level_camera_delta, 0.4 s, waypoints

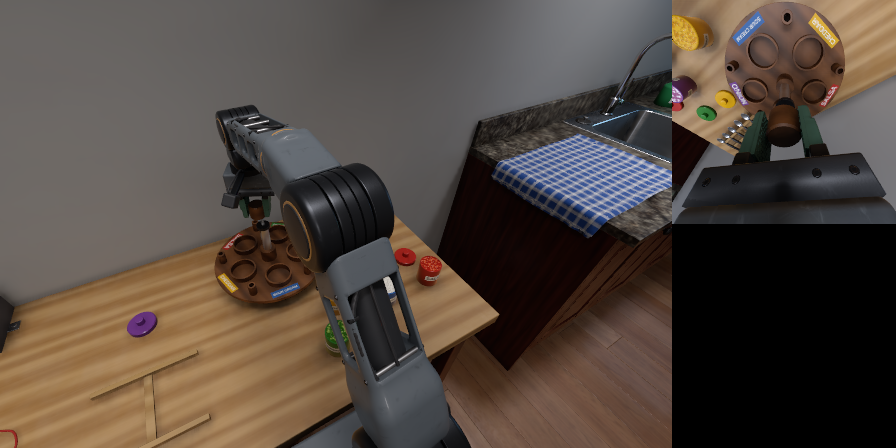R -176 432 542, -1 100 -1, -100 -1 -5, 35. Base. Camera 660, 0 66 75, 100 0 0

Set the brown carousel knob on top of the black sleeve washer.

R503506498500490500491 B501500500
